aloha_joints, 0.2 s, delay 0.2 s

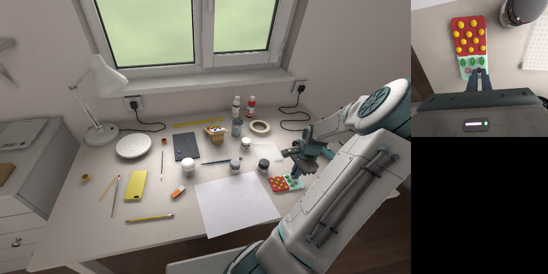R joints 67 33 27 113 -23 39 65, 387 -328 780, 0 0 -100, 100 0 0, 8. Torso joints 403. Base. Head -11 42. Camera 5 134 1421, 72 -14 -67, -20 -98 0
[1.169, 0.580, 0.478, 1.974, -0.409, 0.684, 1.140, 0.07, 0.403, 0.000, 0.000, 0.000, -0.197, 0.740]

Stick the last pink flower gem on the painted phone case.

[1.159, 0.593, 0.468, 1.975, -0.417, 0.670, 1.148, 0.00, 0.403, 0.000, 0.000, 0.000, -0.197, 0.740]
